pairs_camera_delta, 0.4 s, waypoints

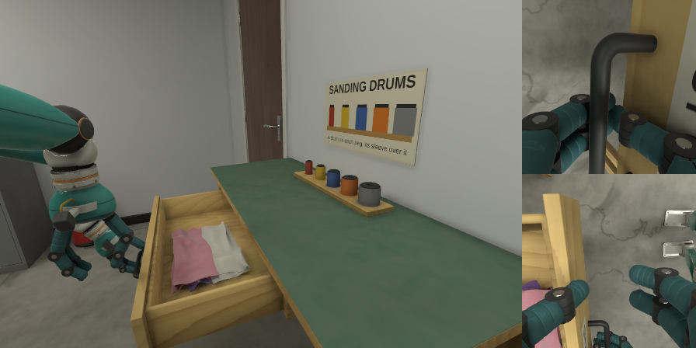R -285 159 431, 4 96 28, -94 13 -32, 32, tips 0 -25 145, 12 24 146, -12 24 146. L -328 256 689, 54 73 41, 77 -63 11, 0, tips 0 5 145, 12 -3 146, -12 -3 146. Base. Camera 1160, -5 -96 -28

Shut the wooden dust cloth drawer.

R: position x=+0 y=+0 z=+0 grip=-1 thumb thumb_x=+0 thumb_y=-1 thumb_z=+0 index index_x=+0 index_y=+0 index_z=+0 middle middle_x=+0 middle_y=+0 middle_z=+0 | L: position x=+32 y=-6 z=+12 rotation rx=-0.1 ry=+0.2 rz=-0.5 thumb thumb_x=+0 thumb_y=-1 thumb_z=-1 index index_x=+0 index_y=+1 index_z=-1 middle middle_x=+0 middle_y=+1 middle_z=+0 | base forward=+0 left=+0 turn_left=+0.0
